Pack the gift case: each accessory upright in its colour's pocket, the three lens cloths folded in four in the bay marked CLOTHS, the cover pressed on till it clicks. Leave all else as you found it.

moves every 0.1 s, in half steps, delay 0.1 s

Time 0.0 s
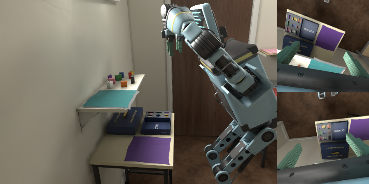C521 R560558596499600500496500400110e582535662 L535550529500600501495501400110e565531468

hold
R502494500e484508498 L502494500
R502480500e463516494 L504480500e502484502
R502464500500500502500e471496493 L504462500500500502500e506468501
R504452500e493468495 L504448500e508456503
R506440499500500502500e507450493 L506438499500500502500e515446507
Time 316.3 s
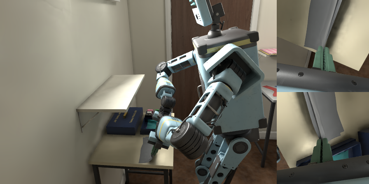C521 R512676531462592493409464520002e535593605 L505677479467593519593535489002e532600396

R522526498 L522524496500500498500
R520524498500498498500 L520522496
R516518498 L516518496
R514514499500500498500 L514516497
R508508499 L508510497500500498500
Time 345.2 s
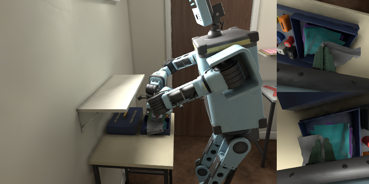C521 R503666562487599493515509598009e550592628 L525667558469592523477516404003e514599475

R502506522 L504506520
R502508522498500500500 L502506520
R502508520498500500500 L504508520
R502510518496500498500 L504510518498500498500
R502512518 L504510516
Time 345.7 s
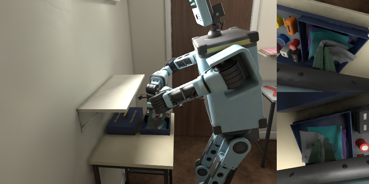C521 R504668567487599490515512598009e554591632 L526669564470593523477516404003e517600480

R502514516498500498500 L504512516
R502514516496500498500 L504514516500500498500
R501514514 L504514516
R501516514496500500500 L503516514498500498500
R501516514 L503516512498500498500
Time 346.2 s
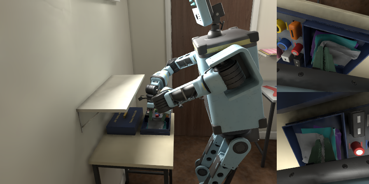C521 R504672572489598486515515598009e558592635 L527673568472593521478515404003e521602485

R501512512498500498500 L503512510500500498500
R501508506498500498500 L501508508500500498500
R500506504498500500500 L500506504
L502502502
hold
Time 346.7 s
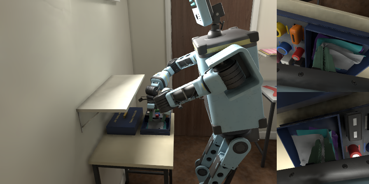C521 R505675574490598484515517597009e559593635 L527676570473594520478515404003e523602487

hold
L500500500
hold
R498500502
R498502504502500500500 L500500502
R501502506504500500500 L501502506
R501502506504500500500 L503502508
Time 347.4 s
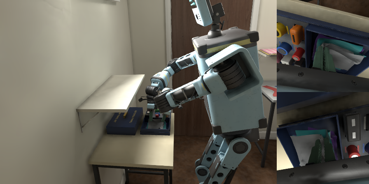C521 R505675575490598485515516598009e559593635 L527676571473594521478515404003e523602488

R501502506504500500500 L503502506
R500502504504500500511 L502502502500500500512
L500500502
hold
hold
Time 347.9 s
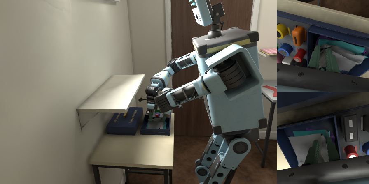C521 R505676576490599488515514598020e559593635 L527676572473594520478515404015e524602489

L500498500
R500498500
hold
R500498500
L500498500
R500496502 L500496502
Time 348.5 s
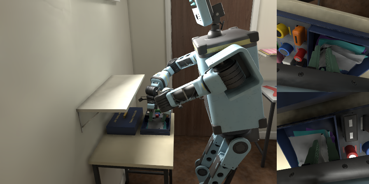C521 R505675576490599488515514598020e559593635 L527676572473594520478515404015e524602489

R500494504502500500500 L500494504502500500500
R501492506504500500500 L503492506
R503490506506500499500 L503490506504502500500
R503486508506500499500 L503486508504502500500
R503484506506500499500 L500482504504502500500
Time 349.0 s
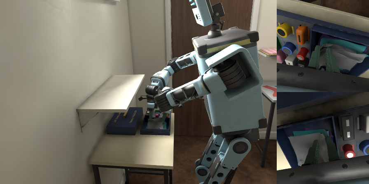C521 R505673577490599491515510598020e559591636 L528674573473594523477517404015e523601489

R500476502504502502500 L504476500504502502500
R502470496504502504500e496482504 L504470496504500504500
R503466494505500506500 L503466494504500504500
R503466494505500506500 L503466494506502503500
R501470494502500504500 L504472496
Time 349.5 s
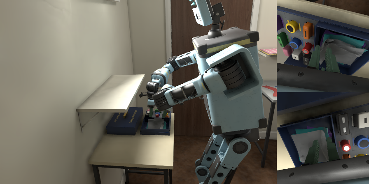C521 R506665577487599495516507599020e558587637 L529666573472592527476520405015e519598486

R502476496502500504500 L502476496502500502500
R502484498 L502484498502500502500
R500490498 L502490498
hold
hold
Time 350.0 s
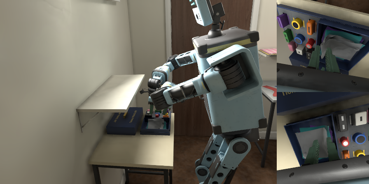C521 R506660576485599497516505599020e558586637 L529661572470591529475522406015e518597485

R500500500 L500500500
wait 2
R500500500500498500500 L499498494
R500498500498496498500 L499498486
R500498500494496497500 L497496472498500500500
R498498502494494497500 L498494460498500500505
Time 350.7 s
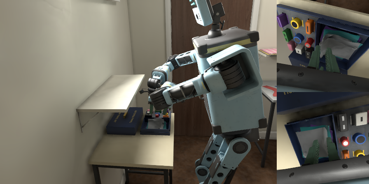C521 R506660576486599494514507599020e559586638 L529660569470591529475522406015e516596482

R500496502492492497500 L499490446496498500500
R498494500488490497500 L497488432494498501508e477498450
R498494502484488498500 L494488418494498499500
R498494502480488498500 L493490410492500497504
R498492502476486498500 L490492404489502495500
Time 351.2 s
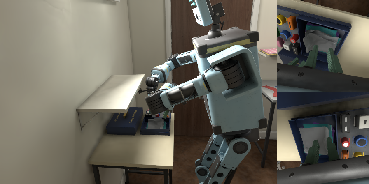C521 R506659577490598480504520598020e562584641 L528657549471593524476517404028e510594467

R496492502472486501500 L489498407487504491505
R496492502472490503500 L486504405483508490500
R496492502473492507500 L487508407483510488504
R496492502471494511500 L485510415483508488500
R494494505471496513506 L486510425483508490500
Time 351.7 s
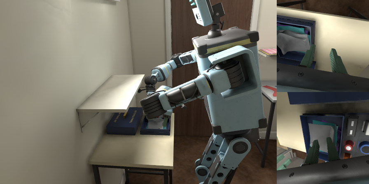C521 R505657577491590457494543590020e568585644 L525658525480597514471508405037e506590450

R494494505473498515500 L488506441487508491500
R494494505476500519505 L491504455489506493503
R494494503478502520500 L495504468494504497500
R494494503478504522506 L496502480496502498500
R492494505482506524500
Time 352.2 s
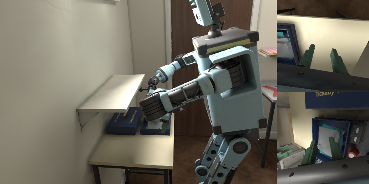C521 R503655578476573436484562576036e580588648 L523660512487599505466500406040e505586438

R490494505484508526506 L500500498
R490496505488512525500
R490498505491514527506e527504505
R488496505495514527500e524504504
R488498505501516526507
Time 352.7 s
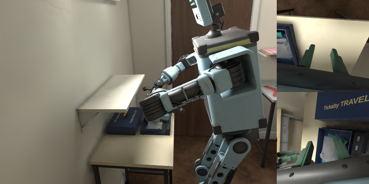C521 R500654579453557433475565572048e588590649 L523660511487599505466500406040e505586438

R486498503504518524500
R488498501504518522506 L500502500
R487494495502514520500e478474504
R490500501505512514500e462460506
R489504509509514509500e466466503
